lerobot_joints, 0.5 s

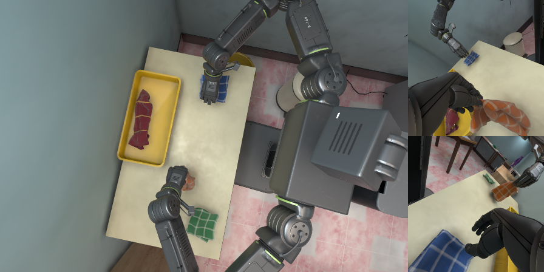R joints 96 62 -109 122 107 -53 -45, 386 -162 92, 1 -10 -99, -9 99 -10, 27, tips 13 19 105, 17 59 105, 3 59 105, -10 59 102, -23 62 92. L joints 103 65 -104 119 115 -60 -43, 411 179 160, -1 9 -100, -1 100 9, 0, tips 11 -39 105, 18 -46 106, 4 -45 107, -10 -38 102, -23 -40 92. Torso joints 659. Base. Camera 356 79 995, 2 -7 -100, -96 -27 0
{"right_j1.pos": 95.8, "right_j2.pos": 62.4, "right_j3.pos": -108.8, "right_j4.pos": 122.3, "right_j5.pos": 106.7, "right_j6.pos": -52.9, "right_j7.pos": -44.8, "right_grip.pos": 34, "right_thumb_x.pos": 12.9, "right_thumb_y.pos": 19.4, "right_thumb_z.pos": 104.6, "right_index_x.pos": 17.4, "right_index_y.pos": 59.3, "right_index_z.pos": 105.4, "right_middle_x.pos": 3.4, "right_middle_y.pos": 59.0, "right_middle_z.pos": 105.2, "right_ring_x.pos": -10.1, "right_ring_y.pos": 59.5, "right_ring_z.pos": 102.4, "right_little_x.pos": -23.4, "right_little_y.pos": 61.6, "right_little_z.pos": 91.6, "left_j1.pos": 103.2, "left_j2.pos": 64.7, "left_j3.pos": -104.4, "left_j4.pos": 118.9, "left_j5.pos": 114.9, "left_j6.pos": -60.4, "left_j7.pos": -42.7, "left_grip.pos": 0, "left_thumb_x.pos": 11.2, "left_thumb_y.pos": -38.7, "left_thumb_z.pos": 104.6, "left_index_x.pos": 17.6, "left_index_y.pos": -45.9, "left_index_z.pos": 106.4, "left_middle_x.pos": 3.6, "left_middle_y.pos": -44.9, "left_middle_z.pos": 107.3, "left_ring_x.pos": -10.1, "left_ring_y.pos": -37.7, "left_ring_z.pos": 102.3, "left_little_x.pos": -23.3, "left_little_y.pos": -40.0, "left_little_z.pos": 91.8, "t1.pos": 659.4, "forward.pos": 0.0, "left.pos": 0.0, "turn_left.pos": 0.0}

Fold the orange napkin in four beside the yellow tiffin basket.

{"right_j1.pos": 95.6, "right_j2.pos": 62.4, "right_j3.pos": -108.9, "right_j4.pos": 122.3, "right_j5.pos": 106.5, "right_j6.pos": -52.7, "right_j7.pos": -44.8, "right_grip.pos": 34, "right_thumb_x.pos": 13.0, "right_thumb_y.pos": 18.7, "right_thumb_z.pos": 104.7, "right_index_x.pos": 17.4, "right_index_y.pos": 58.9, "right_index_z.pos": 105.5, "right_middle_x.pos": 3.4, "right_middle_y.pos": 58.7, "right_middle_z.pos": 105.2, "right_ring_x.pos": -10.2, "right_ring_y.pos": 59.4, "right_ring_z.pos": 102.5, "right_little_x.pos": -23.2, "right_little_y.pos": 61.7, "right_little_z.pos": 91.6, "left_j1.pos": 103.7, "left_j2.pos": 63.3, "left_j3.pos": -105.8, "left_j4.pos": 119.5, "left_j5.pos": 114.3, "left_j6.pos": -58.6, "left_j7.pos": -41.3, "left_grip.pos": 0, "left_thumb_x.pos": 17.2, "left_thumb_y.pos": -71.0, "left_thumb_z.pos": 87.9, "left_index_x.pos": 16.3, "left_index_y.pos": -26.7, "left_index_z.pos": 97.7, "left_middle_x.pos": 4.5, "left_middle_y.pos": -32.2, "left_middle_z.pos": 100.2, "left_ring_x.pos": -10.1, "left_ring_y.pos": -37.6, "left_ring_z.pos": 102.3, "left_little_x.pos": -23.2, "left_little_y.pos": -39.9, "left_little_z.pos": 91.8, "t1.pos": 660.9, "forward.pos": -0.2, "left.pos": 0.0, "turn_left.pos": 0.0}
